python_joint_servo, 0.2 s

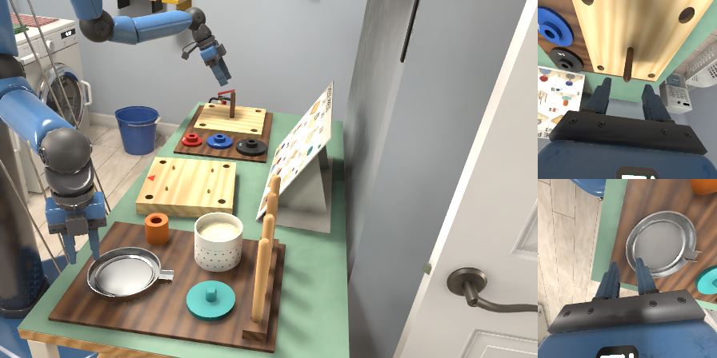R joints 50 -9 99 0 -90 23, 273 -443 90, 0 0 -100, 96 29 0, 30. L joints 32 7 91 20 -76 -43, 529 404 170, 49 -9 -87, 18 98 0, 55. Torso joints 830. Base. Camera 529 -1092 664, 11 85 -51, 99 -8 9
right.servo_j([0.868, -0.151, 1.722, 0.001, -1.575, 0.410])
right.gripper.move(0.030)
left.servo_j([0.550, 0.117, 1.589, 0.352, -1.319, -0.750])
left.gripper.move(0.055)
torso.move(0.830)
base.move(0.000, 0.000, 0.000)

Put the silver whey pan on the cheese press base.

right.servo_j([0.871, -0.155, 1.717, 0.001, -1.564, 0.408])
left.servo_j([0.554, 0.118, 1.577, 0.359, -1.304, -0.754])
